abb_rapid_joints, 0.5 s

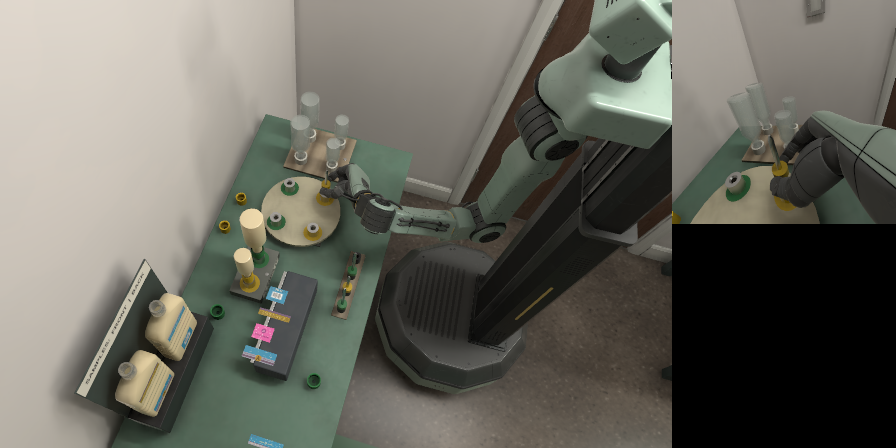R joints -26 -3 122 -56 -99 120, 536 0 105, 70 -10 -70, -14 -99 0, 11, tips 19 33 148, 21 72 150, 8 54 76, -13 52 68. Torso joints 574. Base. Camera 375 775 1361, 7 -46 -88, -97 -25 5
MoveAbsJ [-26.2,-3.3,122.3,-55.8,-98.9,119.9], vmax, fine, tool0;
g_MoveTo 11.0;
Set_thumb [19.0,33.0,148.3];
Set_index [21.1,72.2,150.0];
Set_middle [8.3,54.0,76.1];
Set_ring [-13.3,51.8,67.6];
Set_torso [574.0];
Set_base [0.0,0.0,0.0];

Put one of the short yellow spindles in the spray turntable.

MoveAbsJ [-25.9,-3.6,120.2,-54.8,-97.7,121.9], vmax, fine, tool0;
g_MoveTo 0.0;
Set_thumb [20.3,47.1,144.7];
Set_index [23.2,58.2,145.6];
Set_middle [8.3,53.7,76.3];
Set_ring [-13.3,51.9,67.7];
Set_base [0.1,0.0,0.0];
